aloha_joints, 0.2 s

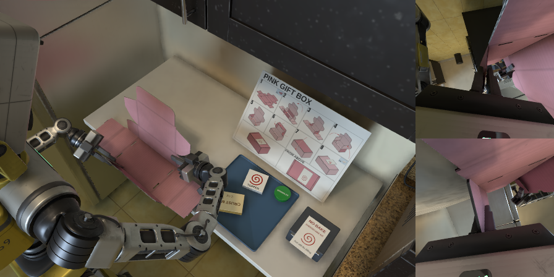R joints 44 27 -66 58 136 -60 82, 476 -35 858, -4 95 -31, -99 0 11, 2. L joints -20 19 4 109 82 -74 67, 313 138 845, 24 -86 -45, 88 1 47, 9. Torso joints 477. Base. Camera 42 -587 1904, 44 40 -80, 67 -75 0
[-0.341, 0.334, 0.075, 1.900, 1.429, -1.288, 1.161, 0.09, 0.760, 0.477, -1.153, 1.006, 2.378, -1.049, 1.431, 0.02, 0.477, 0.000, 0.000, 0.000]

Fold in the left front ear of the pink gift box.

[-0.355, 0.330, 0.078, 1.898, 1.438, -1.283, 1.140, 0.06, 0.758, 0.475, -1.154, 1.011, 2.377, -1.043, 1.433, 0.00, 0.477, 0.000, 0.000, 0.000]
